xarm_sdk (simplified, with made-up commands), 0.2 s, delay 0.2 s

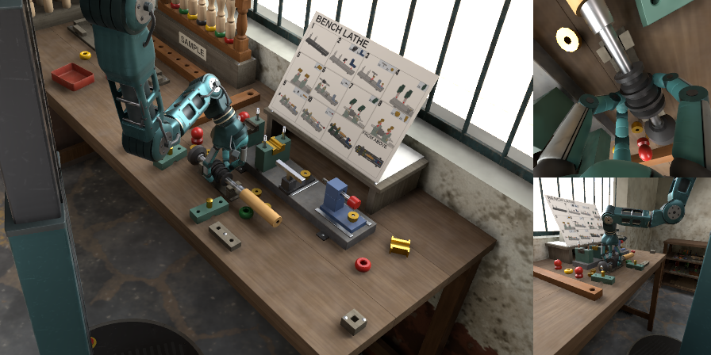R 348 210 38, -2 1 -100, -81 59 2, 27, tips 0 -1 149, 48 28 153, -8 4 152. Base. Camera -12 -1047 1093, 27 72 -64, 95 -30 7
arm.set_servo_cartesian([348.3, 209.6, 37.9, 178.9, 0.1, -126.0])
arm.set_gripper_position(155)
arm.move_thumb(0.0, -1.0, 148.9)
arm.move_index(48.3, 27.9, 152.7)
arm.move_middle(-7.6, 4.4, 152.1)
base.move(0.0, 0.0, 0.0)

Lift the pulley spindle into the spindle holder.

arm.set_servo_cartesian([347.8, 208.8, 35.9, 179.0, 0.4, -126.0])
arm.set_gripper_position(349)
arm.move_thumb(0.0, -14.0, 151.9)
arm.move_index(75.0, 43.4, 147.2)
arm.move_middle(-16.2, 9.7, 152.7)
base.move(-0.2, 0.0, 0.0)
